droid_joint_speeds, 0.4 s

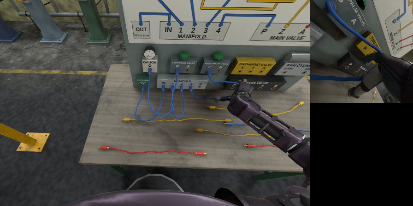R joints 26 59 -47 103 -10 -66 82, 539 -381 935, 38 -35 -86, 78 -38 50, 81, tips 13 -6 103, 20 89 104, 5 89 105, -8 34 55, -18 32 50. Torso joints 737. Base. Head 2 56. Camera 122 -1 1446, 56 2 -83, 3 -100 0

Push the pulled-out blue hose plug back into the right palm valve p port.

[-0.03, 0.07, 0.03, 0.02, 0.03, 0.04, 0.02, 0.00, 0.000, -0.001, 0.003, 0.000, 0.000, 0.000, 0.000, 0.000, 0.000, 0.000, 0.000, 0.000, 0.000, 0.000, 0.000, 0.000, 0.000, 0.000, 0.000, 0.00, 0.00]
